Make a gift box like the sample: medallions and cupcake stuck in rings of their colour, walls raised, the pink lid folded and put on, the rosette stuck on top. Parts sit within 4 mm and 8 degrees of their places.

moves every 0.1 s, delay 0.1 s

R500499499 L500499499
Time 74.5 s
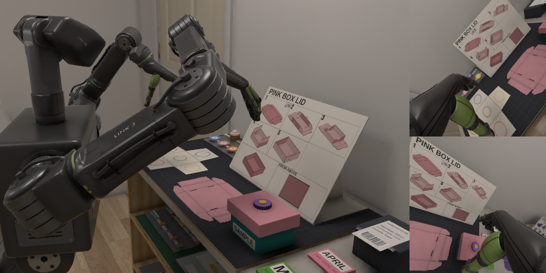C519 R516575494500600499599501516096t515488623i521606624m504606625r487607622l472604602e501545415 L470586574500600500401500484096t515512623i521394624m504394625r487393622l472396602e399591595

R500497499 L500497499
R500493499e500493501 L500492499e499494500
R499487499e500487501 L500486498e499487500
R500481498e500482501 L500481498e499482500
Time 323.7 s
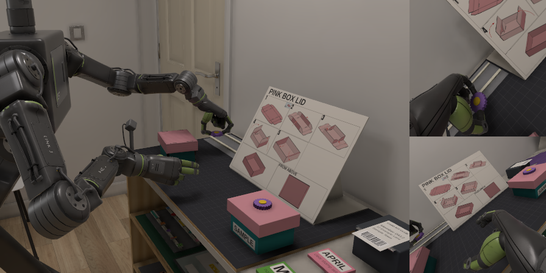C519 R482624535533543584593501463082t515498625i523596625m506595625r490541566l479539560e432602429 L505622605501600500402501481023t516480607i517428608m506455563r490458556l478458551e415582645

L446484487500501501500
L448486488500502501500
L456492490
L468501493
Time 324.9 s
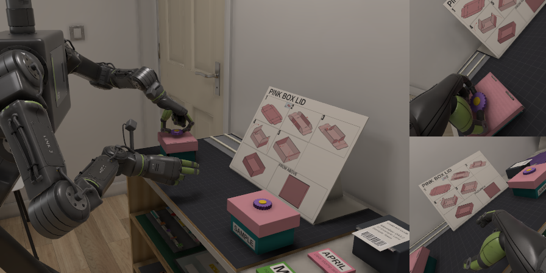C519 R482624535533543584593501463082t515498625i523596625m506595625r490541566l479539560e432602429 L476621599500600500401500483023t516480607i517428608m506455563r490457556l478458551e401580652

L499507501
L499504499
L499502499
L499501499
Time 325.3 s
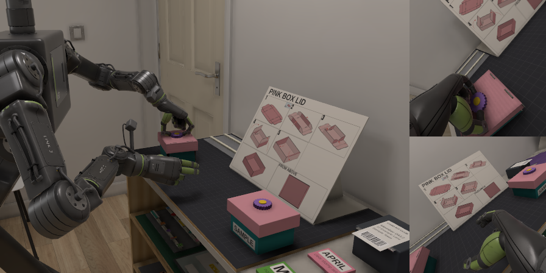C519 R482624535533543584593501463082t515498625i523596625m506595625r490541566l479539560e432602429 L476623599500600500401500483023t516480607i517428608m506455563r490457556l478458551e400581652

hold
hold
L499501500
hold
L499501500
hold
hold
L499502500
L499503500
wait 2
L499502500t501498500i500503500
L499501500t501500500i500501500
L499500500t499502500i500498500
L499498500t498504500i500496500
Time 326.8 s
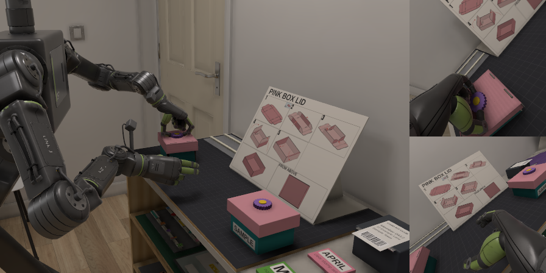C519 R482624535533543584593501463082t515498625i523596625m506595625r490541566l479539560e432602429 L476624599501600500401501483024t517480606i517427607m506455563r490457556l478458551e400581652

L499493500t498505501i500495500
L498487500t500504501
L493477501t501501500i499498500m500501504r500502504l500501503
L488470504t501500500i499499500m500502507e496482509
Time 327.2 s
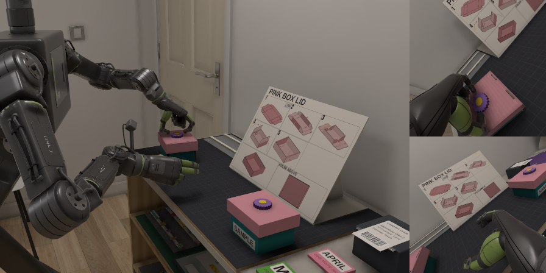C519 R482624535533543584593501463082t515498625i523596625m506595625r490541566l479539560e432602429 L475618599500600500401500483031t515485607i517422607m506456564r490457556l478459551e400579653

L484465506m500502508r500502507l501502506
L480464508m500500506r500500504
L478466508m500499505r500500504l500500503
L480470508r500500502l500500502
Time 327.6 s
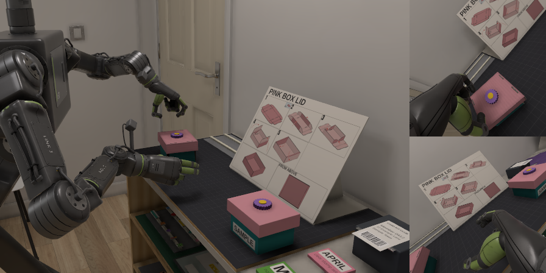C519 R482624535533543584593501463082t515498625i523596625m506595625r490541566l479539560e432602429 L468604603501600500401501483030t516484607i516422607m506457572r490459563l478460557e395569658

L485478505r500500502l500500502
L490485503r500500502
L495492501
L498497500r500501501
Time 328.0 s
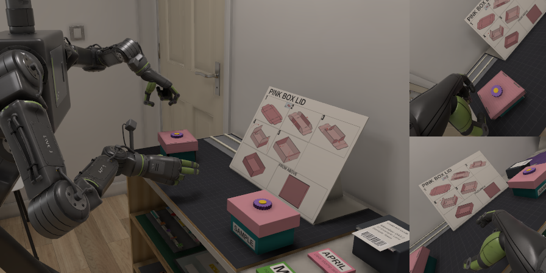C519 R482624535533543584593501463082t515498625i523596625m506595625r490541566l479539560e432602429 L463597605501600500401501483030t516484607i516422607m506456574r490459565l478460559e391564660

hold
hold
hold
hold
